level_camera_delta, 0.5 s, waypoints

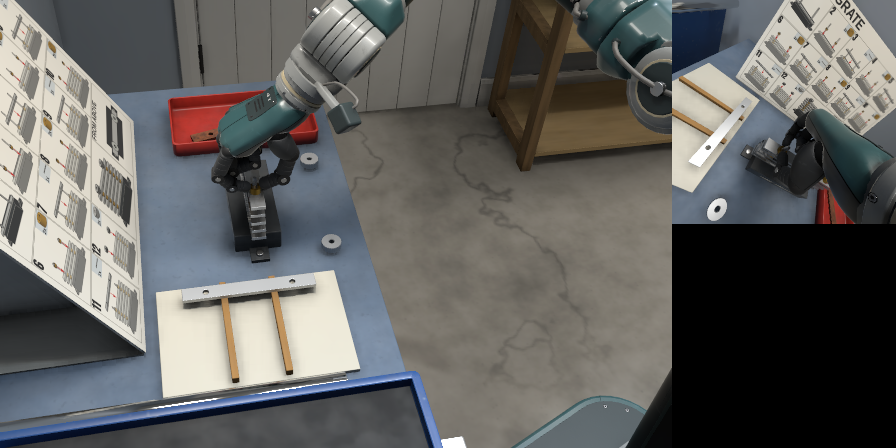R -69 696 733, 0 100 0, -98 0 -21, 3, tips 18 34 106, 18 58 108, 6 45 63, -10 42 56, -22 41 51. Camera 782, 3 72 70, 100 -5 0

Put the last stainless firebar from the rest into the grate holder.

R500500500500500500512t499492500i499509499m500498507r500499506l500500503
